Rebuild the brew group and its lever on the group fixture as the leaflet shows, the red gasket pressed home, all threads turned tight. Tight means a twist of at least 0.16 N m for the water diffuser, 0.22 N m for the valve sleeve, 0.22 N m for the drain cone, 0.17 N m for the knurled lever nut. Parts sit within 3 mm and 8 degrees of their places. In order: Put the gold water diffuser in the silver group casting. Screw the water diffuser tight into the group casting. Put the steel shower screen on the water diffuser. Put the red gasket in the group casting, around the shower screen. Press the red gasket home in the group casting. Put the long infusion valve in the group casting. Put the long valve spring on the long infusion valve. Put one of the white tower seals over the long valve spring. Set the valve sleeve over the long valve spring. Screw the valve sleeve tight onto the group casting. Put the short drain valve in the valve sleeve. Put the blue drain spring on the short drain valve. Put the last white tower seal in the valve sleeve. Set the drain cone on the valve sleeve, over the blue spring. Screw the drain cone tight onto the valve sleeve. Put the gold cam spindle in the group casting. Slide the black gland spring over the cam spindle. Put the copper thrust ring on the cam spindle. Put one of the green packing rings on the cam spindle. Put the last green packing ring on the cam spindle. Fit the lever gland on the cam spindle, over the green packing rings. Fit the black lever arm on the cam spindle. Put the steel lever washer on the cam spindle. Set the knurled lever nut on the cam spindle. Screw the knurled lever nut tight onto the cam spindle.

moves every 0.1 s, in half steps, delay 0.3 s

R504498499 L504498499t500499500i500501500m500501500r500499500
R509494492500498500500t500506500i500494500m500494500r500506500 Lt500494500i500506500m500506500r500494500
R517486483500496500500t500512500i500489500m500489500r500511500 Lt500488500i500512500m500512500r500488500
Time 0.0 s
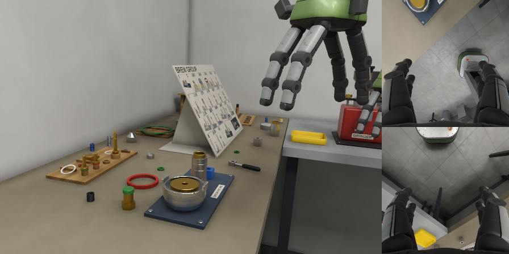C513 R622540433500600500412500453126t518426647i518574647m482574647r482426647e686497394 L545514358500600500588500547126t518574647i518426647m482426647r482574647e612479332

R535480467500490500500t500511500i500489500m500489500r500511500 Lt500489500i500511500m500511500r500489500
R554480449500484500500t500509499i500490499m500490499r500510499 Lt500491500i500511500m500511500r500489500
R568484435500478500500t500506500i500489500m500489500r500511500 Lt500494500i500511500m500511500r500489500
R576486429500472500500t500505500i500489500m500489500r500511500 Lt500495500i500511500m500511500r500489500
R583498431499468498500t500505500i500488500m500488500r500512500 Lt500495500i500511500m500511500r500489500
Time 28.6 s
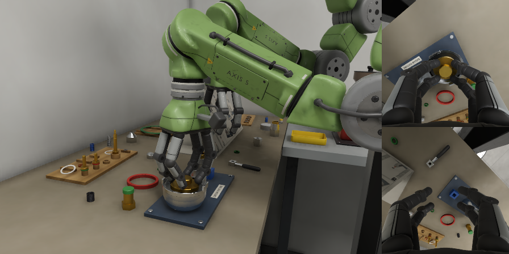C513 R520542435500600500533500406050t518467646i518533647m482533647r482467647e589506457 L500557388500600500428500431020t518518647i518482647m482482647r482518647e564517352

L500500500500392500500e500498500
L502500500500392500500
L502500500500392500500e502502500
L500500500500392500500e502500500
L500500500500392500500
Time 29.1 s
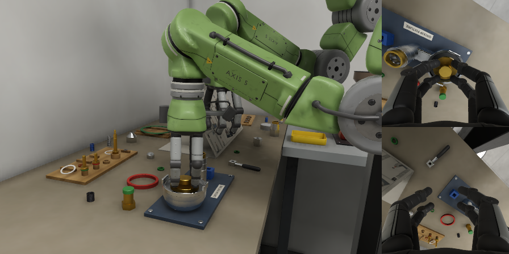C513 R520542435500600500533500406050t518467646i518533647m482533647r482467647e589506457 L500557388500600500515500401020t518518647i518482647m482482647r482518647e564518352

L500500500500392500500
L500500500500392500500
L500500500500400500500
L502500500500436500500
L502500498500474500500
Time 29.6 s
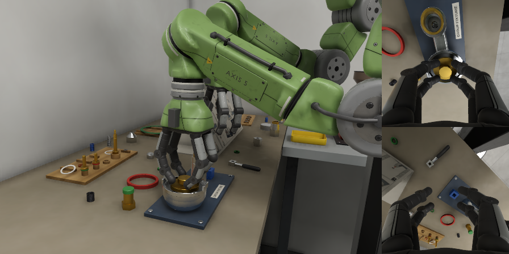C513 R520542435500600500533500406050t518467646i518533647m482533647r482467647e589506457 L500557388500600500589500455020t518518647i518482647m482482647r482518647e563519352

hold
hold
Lt500497500i500503500m500503500r500497500
Lt500495500i500505500m500505500r500495500
Lt500495500i500505500m500505500r500495500
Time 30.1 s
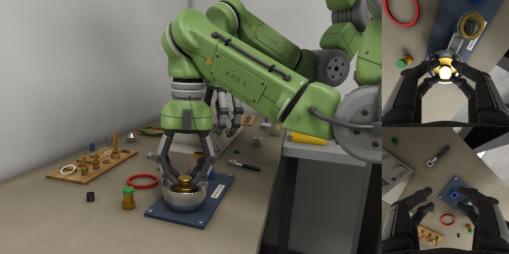C513 R520542435500600500533500406050t518467646i518533647m482533647r482467647e589506457 L500557387500600500600500502020t518518647i518482647m482482647r482518647e563521353

Lt500495500i500505500m500505500r500495500
Lt500495500i500505500m500505500r500495500
Lt500495500i500505500m500505500r500495500
Lt500495500i500505500m500505500r500495500
Lt500494500i500505500m500505500r500495500
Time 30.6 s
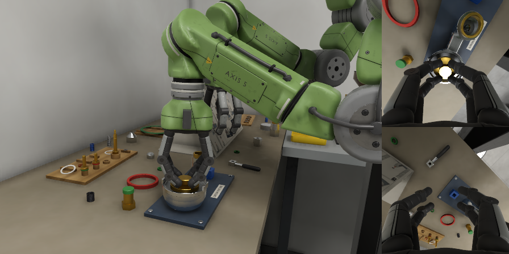C513 R520542435500600500533500406050t518467646i518533647m482533647r482467647e589506457 L500557387500600500600500502008t518512647i518488647m482488647r482512647e563521353

Lt500498499i500502499m500502499r500498499
Lt500490495i500515493m500514493r500486493
L500502500500502500500t500488494i500518492m500518492r500483492
L500500500500522500500t500488495i500518492m500518492r500483492
L502500500500546500500t499488494i500518491m500518491r500482491
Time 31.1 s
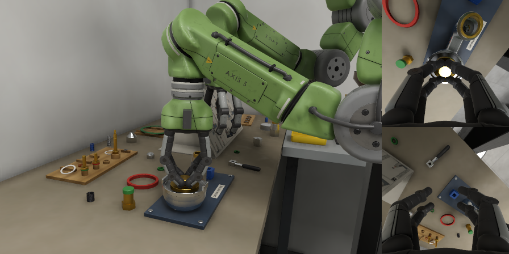C513 R520542435500600500533500406050t518467646i518533647m482533647r482467647e589506457 L500557388500600500600500502000t519507647i518491647m482492647r482508647e563521353

L502500500500576500500t499487493i500519490m500519490r500481490
L502500500500598500500t499487493i500520489m500520489r500480489
L500500500500608500500t500486493i500522489m500521489r500479489
L500500500500612500500i500523488m500522488r500477488
L502498500500612500500t499485492i500524487m500523487r500476487
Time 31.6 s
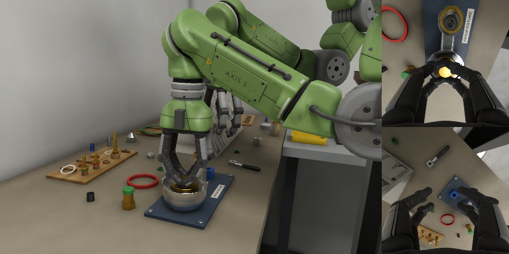C513 R520542435500600500533500406050t518467646i518533647m482533647r482467647e589506457 L500557388500600500593500463000t519504646i518493646m482495646r482506646e563520352

L502500500500612500500t499484491i500525486m500524486r500475486
L502500500500612500500t499483490i500526485m500525485r500474485
L502498498500612500500t499482490i500527484m500526484r500473484
L502500500500612500500t499481489i500528483m500527483r500472483
L502500500500612500500i500529482m500528482r500471482
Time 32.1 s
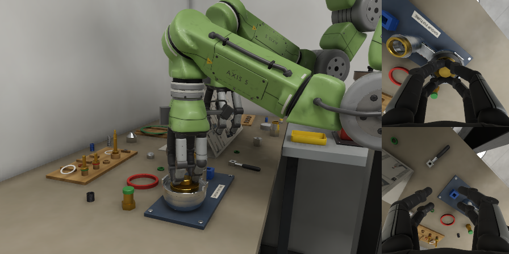C513 R520542435500600500533500406050t518467646i518533647m482533647r482467647e589506457 L500557388500600500520500402000t519504646i518494646m482495646r482506646e564516352

L502498500500612500500t500480488i500530481m500529481r500470481
L500498500500612500500i500531480m500530480r500469480
L500498500500612500500
L502498500502612500500
L502498498502612500500
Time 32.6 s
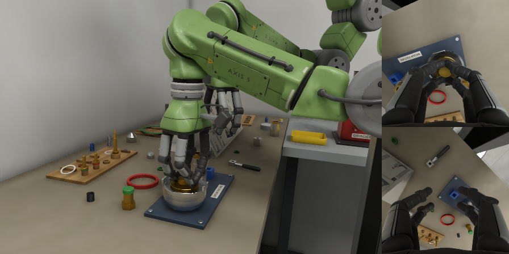C513 R520542435500600500533500406050t518467646i518533647m482533647r482467647e589506457 L500557388500600500429500429000t519504646i518494646m482496646r482506646e565513351

L500498500500612500500
L500498500500612502500
L502498500500612502500e502492498
L500498500500612500500e500500500
L500498500500612500500
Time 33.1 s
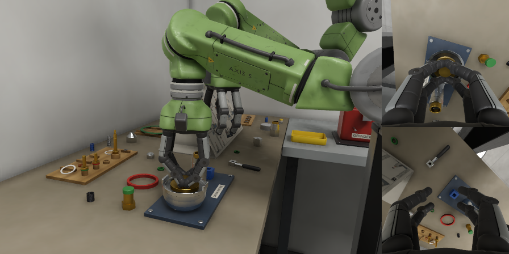C513 R520542435500600500533500406050t518467646i518533647m482533647r482467647e589506457 L500557388501600500402501521000t519504646i518494646m482496646r482505646e566508351

L500498500500612500500e502500500
L500498500500612500500
L500498500500612500500
L500498500500612500500
L500498500502612500500
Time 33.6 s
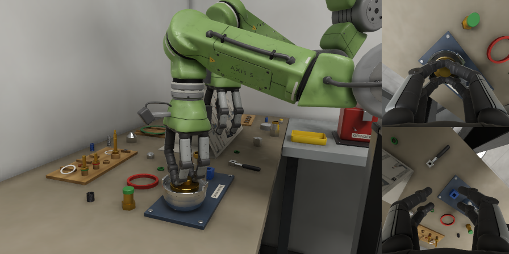C513 R520542435500600500533500406050t518467646i518533647m482533647r482467647e589506457 L500557388500600499464501593000t519504646i518494646m482496646r482505646e566507351

L500498500502612500500
L502498500500612500500
L502498500500606500500
L500498500500568500500
hold
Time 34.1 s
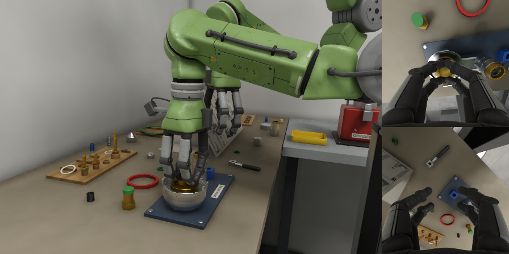C513 R520542435500600500533500406050t518467646i518533647m482533647r482467647e589506457 L500557388500600500550500587000t519504646i518494646m482496646r482505646e567503351

L502498500500504500500t499482490i500528484m500526484r500472484
Lt499486493i500522488m500521488r500478488
hold
Lt499492495i500515492m500513492r500486492
Lt499504499i500500498m500499498r500500498
L500500500500498500500t499513500i500490500m500488500r500511500e500510500
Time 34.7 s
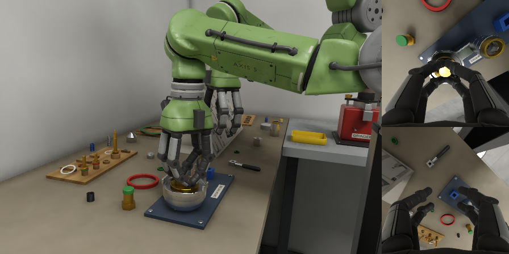C513 R520542435500600500533500406050t518467646i518533647m482533647r482467647e589506457 L500557388500600500586500552000t519504646i518494646m482495646r482506646e567501350

Re500500500 Lt500513501i500489501m500488501r500512501e498516500
Lt500510501i500488501m500489501r500511501
L502498500500496500500t500504501i500494501m500495501
L502500500500476500500t500501500r500502500
L502500500500454500500t500499500
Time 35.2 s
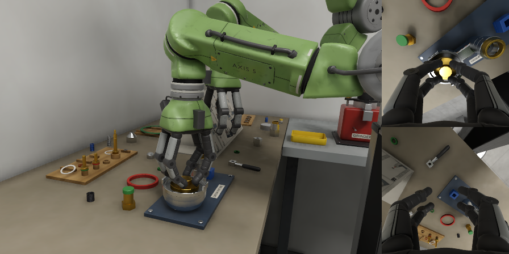C513 R520542435500600500533500406050t518467646i518533647m482533647r482467647e589506457 L500557388500600500585500553015t519517646i518486646m482485646r482515646e567502351

L500500500500424500500t500499500i500501500
L500500500500402500500
L500500500500392500500
L502500500500388500500
L500500500500388500500
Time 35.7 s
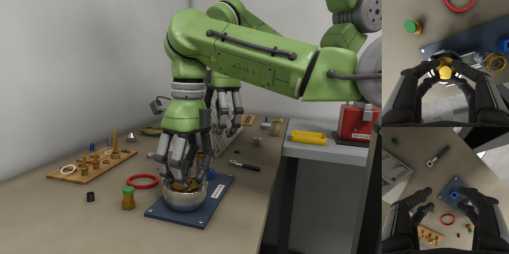C513 R520542435500600500533500406050t518467646i518533647m482533647r482467647e589506457 L500557388500600500558500582020t519518647i518482647m482482647r482518646e567504350

L500500500500388500500
L500500500500388500500
L502500500500388500500
L502500500500388500500
L500500500500388498500
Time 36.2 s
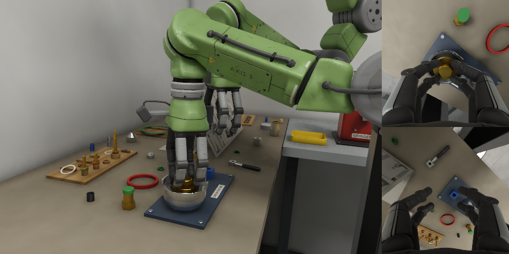C513 R520542435500600500533500406050t518467646i518533647m482533647r482467647e589506457 L500557388500600500464500593019t519518647i518482647m482482647r482518646e566509351

L500500500500388498500
L500500500500388500500
L502500500500388500500i500499500
L502500500500390500500
L500500500500390500500
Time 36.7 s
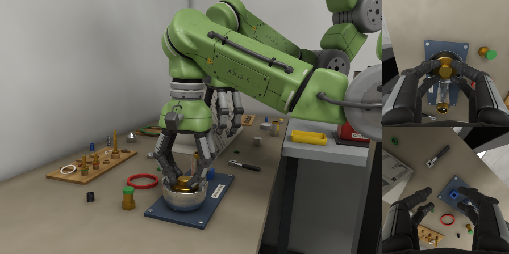C513 R520542435500600500533500406050t518467646i518533647m482533647r482467647e589506457 L500557387500600500402500520019t519518647i518483647m482482647r482518646e565514352

L500500502500390500500e496506502
L500500500500388498500
L502500500500388498500e498498500
L500500500500388500500
L502500500500388500500e500498498
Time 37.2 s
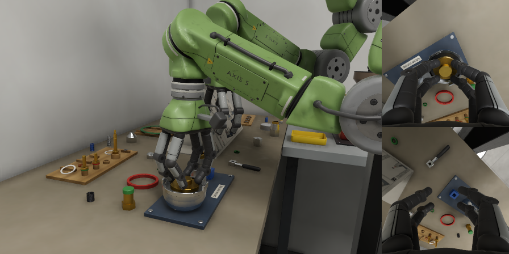C513 R520542435500600500533500406050t518467646i518533647m482533647r482467647e589506457 L500557388500600500429500429020t519518647i518482647m482482647r482518646e564518352

L500500500500388500500
L502500500500388500500e500496500
L500500500500388500500
L502500500500388500500
L500500500500388500500
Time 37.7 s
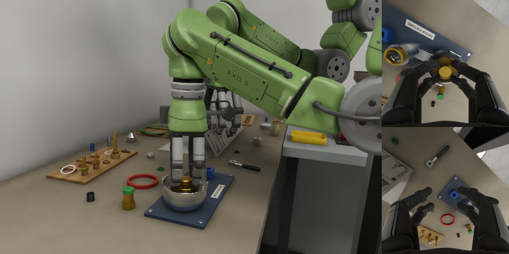C513 R520542435500600500533500406050t518467646i518533647m482533647r482467647e589506457 L500557388500600500521500402020t519518647i518482647m482482647r482518646e564518352

L500500500500388500500
L500500500500388500500
L502500500500396500500
L502500500500434500500
L500500498500472500500
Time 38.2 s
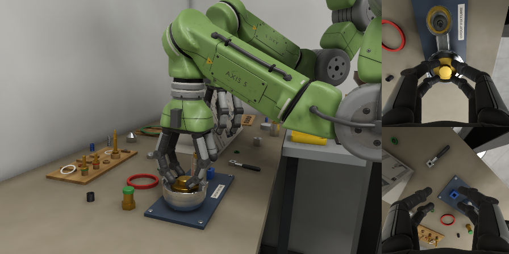C513 R520542435500600500533500406050t518467646i518533647m482533647r482467647e589505457 L500557388500600500593500464020t519518647i518482647m482482647r482518646e563520352

hold
hold
L502500500t500497500i500503500m500503500r500498500
Lt500495500i500505500m500505500r500496500
Lt500495500m500505500r500496500
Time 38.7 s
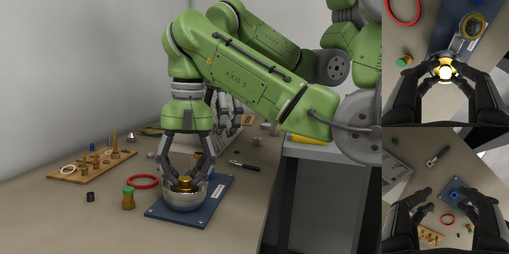C513 R520542435500600500533500406050t518467646i518533647m482533647r482467647e589505457 L500557388500600500600500504020t519518647i518482647m482482647r482518646e563522353

Lt500495500i500505500m500505500r500496500
Lt500495500i500505500m500505500r500496500
Lt500495500i500505500m500505500r500496500
Lt500495500i500505500m500505500r500496500
Lt500495500i500505500m500505500r500495500
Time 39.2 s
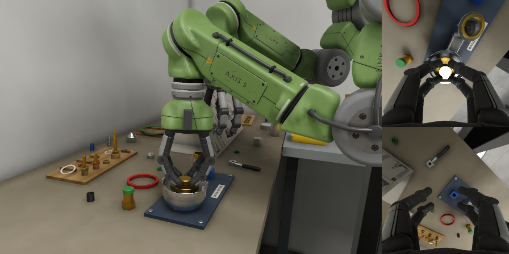C513 R520542435500600500533500406050t518467646i518533647m482533647r482467647e589505457 L500557388500600500600500504008t519511647i518488647m482488647r482514646e563522353

Li500501500m500505500
Lr500495500
Lt500495498i500507497m500507497r500495498
Lt500486493i500520490m500519490r500483491
Lt500479488i500530483m500529482r500473484
Lt499477486i500532479m500532479r500471481
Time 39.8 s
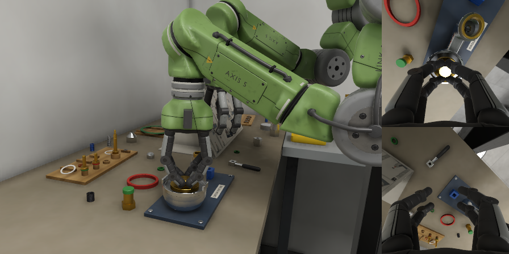C513 R520542435500600500533500406050t518467646i518533647m482533647r482467647e589505457 L500557388500600500600500504000t519506647i518491647m482493648r482508647e563522353

L500500500500504500500i500532480
L502500500500522500500r500472482
L502500500500546500500
L502500500500576500500m500530480
L502500500500598500500i500531480
